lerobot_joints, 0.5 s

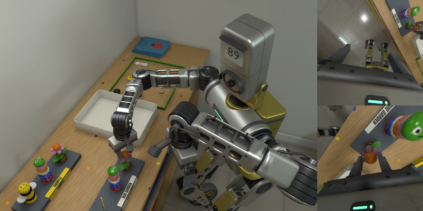R joints 81 30 -81 93 -98 95 -49, 470 -114 127, 0 0 -100, 94 34 0, 43. L joints 152 40 -120 101 136 -97 51, 358 186 400, 0 0 -100, 0 -100 0, 110. Torso joints 357. Base. Camera 563 589 1069, -24 -69 -69, -95 33 1
{"right_j1.pos": 81.0, "right_j2.pos": 30.4, "right_j3.pos": -80.5, "right_j4.pos": 92.7, "right_j5.pos": -97.6, "right_j6.pos": 95.1, "right_j7.pos": -48.8, "right_grip.pos": 39, "left_j1.pos": 152.2, "left_j2.pos": 39.9, "left_j3.pos": -119.8, "left_j4.pos": 101.0, "left_j5.pos": 136.3, "left_j6.pos": -97.3, "left_j7.pos": 51.5, "left_grip.pos": 100, "t1.pos": 356.5, "forward.pos": 0.0, "left.pos": 0.0, "turn_left.pos": 0.0}

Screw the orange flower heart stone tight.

{"right_j1.pos": 82.4, "right_j2.pos": 30.7, "right_j3.pos": -82.4, "right_j4.pos": 92.6, "right_j5.pos": -96.3, "right_j6.pos": 93.8, "right_j7.pos": -107.4, "right_grip.pos": 39, "left_j1.pos": 152.2, "left_j2.pos": 39.9, "left_j3.pos": -119.8, "left_j4.pos": 101.0, "left_j5.pos": 136.3, "left_j6.pos": -97.3, "left_j7.pos": 51.5, "left_grip.pos": 100, "t1.pos": 356.5, "forward.pos": 0.0, "left.pos": -0.1, "turn_left.pos": 0.0}
